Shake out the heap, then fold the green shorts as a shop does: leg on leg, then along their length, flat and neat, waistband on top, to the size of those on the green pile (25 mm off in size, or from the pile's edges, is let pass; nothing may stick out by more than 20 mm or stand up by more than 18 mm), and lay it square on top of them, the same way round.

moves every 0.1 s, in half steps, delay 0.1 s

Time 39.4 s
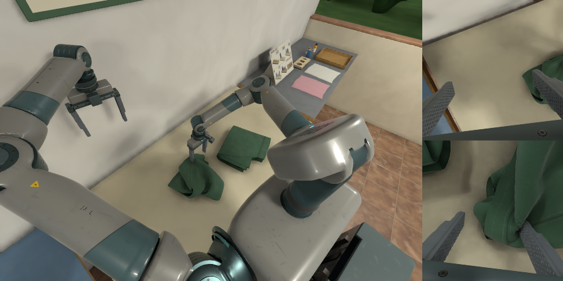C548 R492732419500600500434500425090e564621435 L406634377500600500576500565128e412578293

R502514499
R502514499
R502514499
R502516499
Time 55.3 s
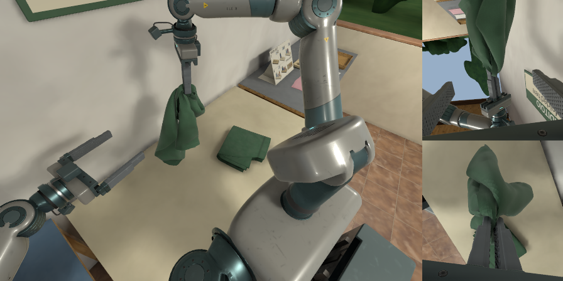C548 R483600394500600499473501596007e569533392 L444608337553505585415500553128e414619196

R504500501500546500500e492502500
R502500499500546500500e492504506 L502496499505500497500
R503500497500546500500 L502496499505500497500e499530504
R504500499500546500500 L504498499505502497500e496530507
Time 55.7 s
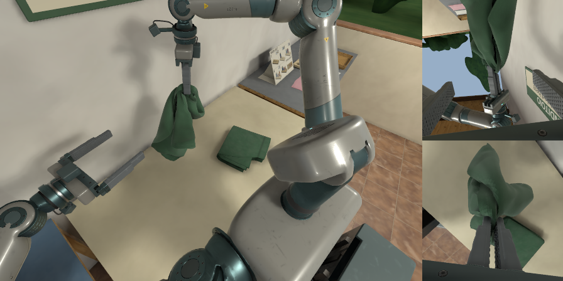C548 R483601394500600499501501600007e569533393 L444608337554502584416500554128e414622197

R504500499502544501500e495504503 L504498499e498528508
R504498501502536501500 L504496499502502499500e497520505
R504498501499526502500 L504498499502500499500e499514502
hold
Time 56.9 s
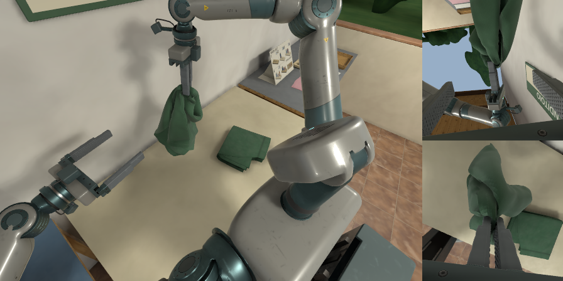C548 R483602394500600500533500594007e569533393 L444608337554498584416500554128e414627198

hold
hold
hold
hold
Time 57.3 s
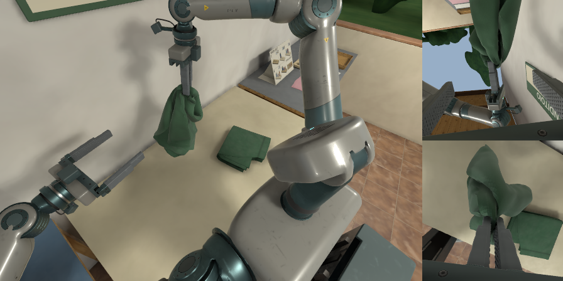C548 R483601394500600500533500594007e569533393 L444608337554498584416500554128e414627198

hold
hold
hold
hold
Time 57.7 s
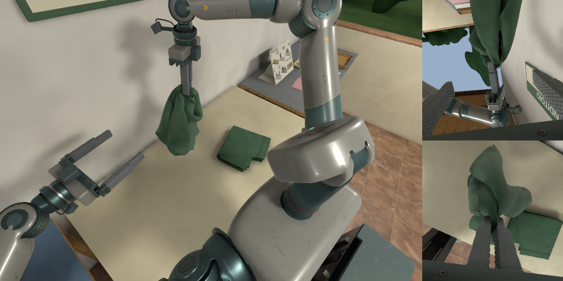C548 R483601394500600500533500594007e569533393 L444608337554498584416500554128e414627198

hold
hold
hold
hold
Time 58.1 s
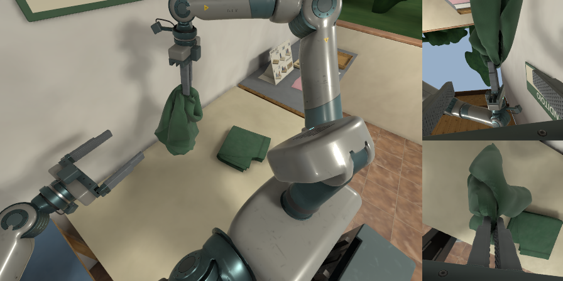C548 R483601394500600500533500594007e569533393 L444608337554498584416500554128e414627198

hold
hold
hold
hold
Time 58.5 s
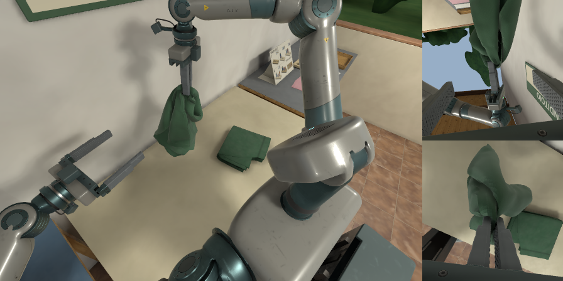C548 R483602394500600500533500594007e569533393 L444608337554498584416500554128e414627198

hold
hold
hold
hold
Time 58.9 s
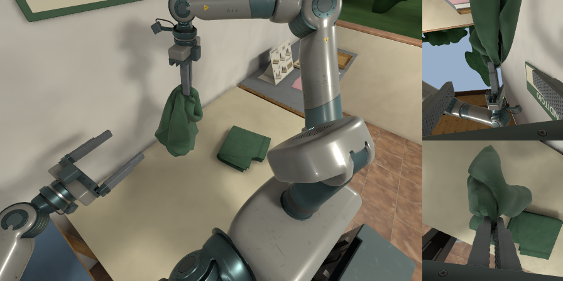C548 R483602394500600500533500594007e569533393 L444608337554498584416500554128e414627198

hold
hold
hold
hold
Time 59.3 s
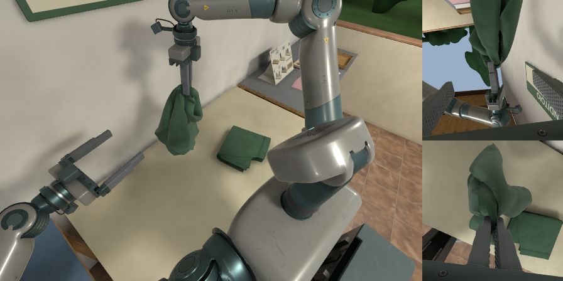C548 R483602394500600500533500594007e569533393 L444608337554498584416500554128e414627198

hold
hold
hold
hold
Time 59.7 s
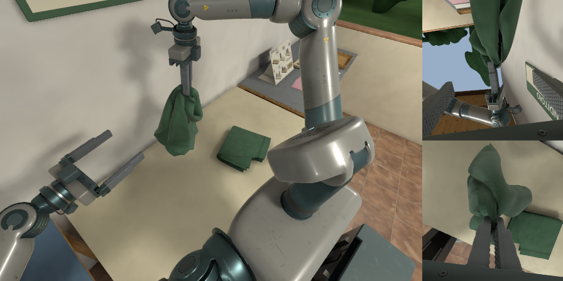C548 R483602394500600500533500594007e569533393 L444608337554498584416500554128e414627198

hold
hold
hold
hold
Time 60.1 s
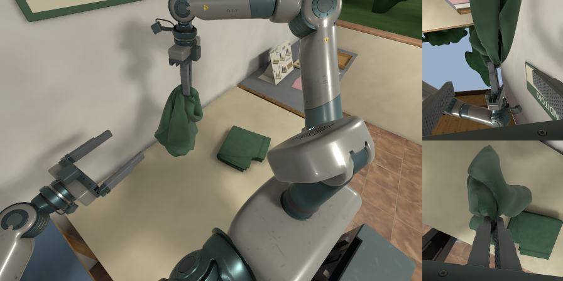C548 R483602394500600500533500594007e569533393 L444608337554498584416500554128e414627198

hold
hold
hold
hold
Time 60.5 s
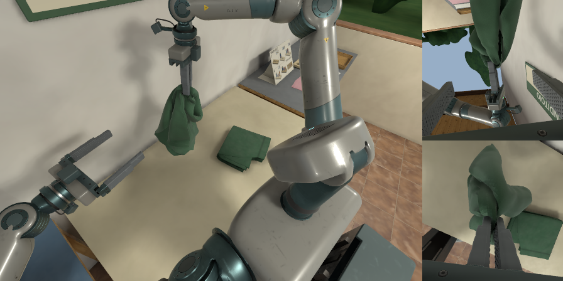C548 R483602394500600500533500594007e569533393 L444608337554498584416500554128e414627198

hold
R502496499500494500500
R502496499500484500500
R504498499500474500500
R504498499500466500500
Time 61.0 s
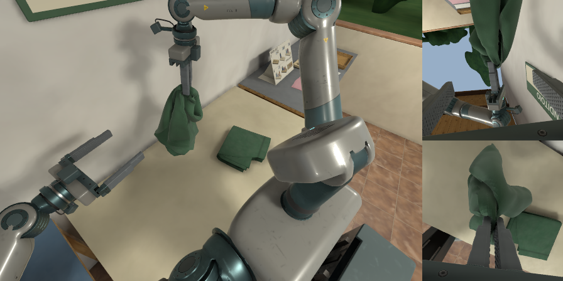C548 R483601394500600500529500596007e569534393 L444608337554498584416500554128e414627198

R506498500500462500500
R504496499499462502500
R504496501499462502500
R504496501499460502500
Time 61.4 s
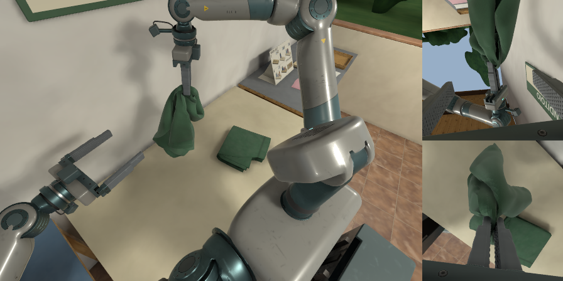C548 R483602394500600500507500600007e569536396 L444608337554498584416500554128e414627198

R504496501500460500500
R504498499500460500500
R502498499500460500500
R504498499500460500500
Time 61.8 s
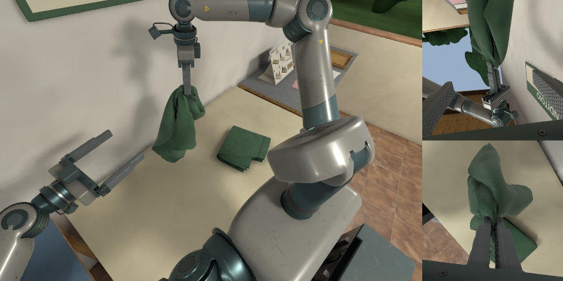C548 R483601394500600499483501599007e569539399 L444608337554498584416500554128e414627198

R504498499500460500500
R504496499501462502500
R504496499499468502500e495506509
R504496499499474502500
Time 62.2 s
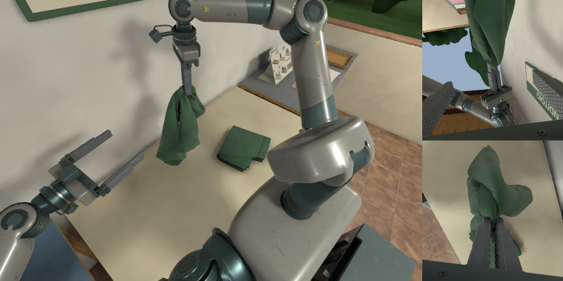C548 R483602394500600500460500592007e568541402 L444608337554498584416500554128e414627198

hold
hold
R502498499500498500500
hold
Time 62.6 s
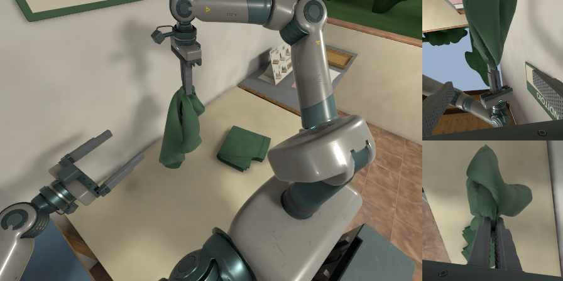C548 R483601394500600500450500586007e568542403 L444608337554498584416500554128e414627197

hold
R504496499
R506496500
R508496500
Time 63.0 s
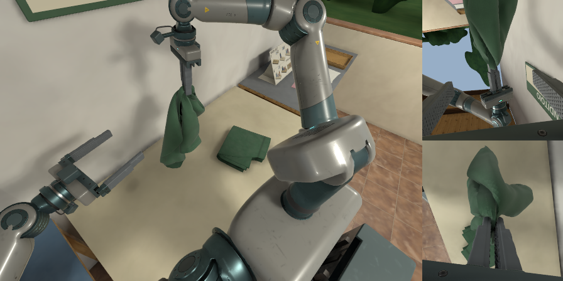C548 R483602394500600500449501586007e568542403 L444608337554498584416500554128e414627197

R508496500
hold
hold
hold
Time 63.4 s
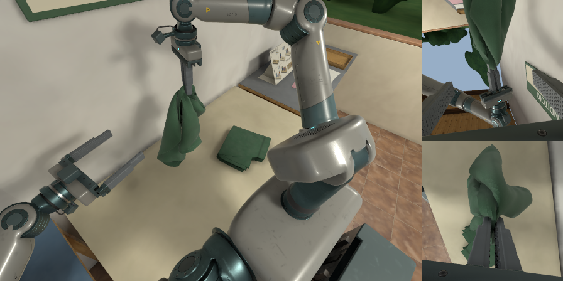C548 R484601394500600500450500586007e568542403 L444608337554498584416500554128e414627197

hold
hold
hold
hold
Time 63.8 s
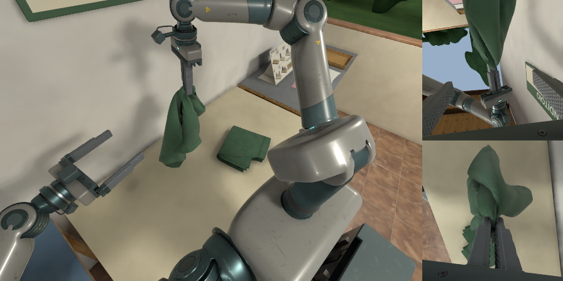C548 R484601394500600500450501586007e568542403 L444608337554498584416500554128e414627197

hold
hold
hold
hold
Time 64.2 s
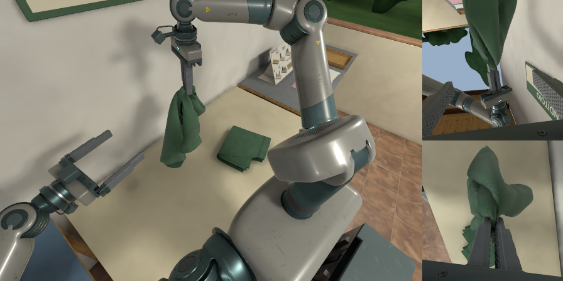C548 R484601394500600500450501586007e568542403 L444608337554498584416500554128e414627197

hold
hold
hold
hold
